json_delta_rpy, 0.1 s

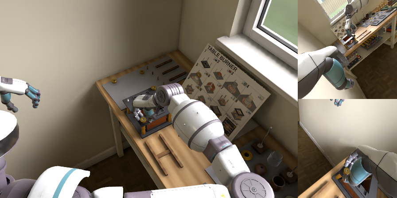R 600 -306 137, 1 0 -100, 47 88 1, 28, tips 21 33 153, 34 82 154, 9 82 154. L 500 178 255, 1 0 -100, -50 86 -1, 58, tips 21 -19 153, 30 -97 154, 6 -97 155. Base. Camera -123 -447 1100, 66 10 -75, 15 -99 0

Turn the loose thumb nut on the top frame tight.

{"right": {"position": {"x": 0.8, "y": -0.2, "z": -0.4}, "rotation": {"roll": -0.1, "pitch": 0.0, "yaw": 9.7}}}
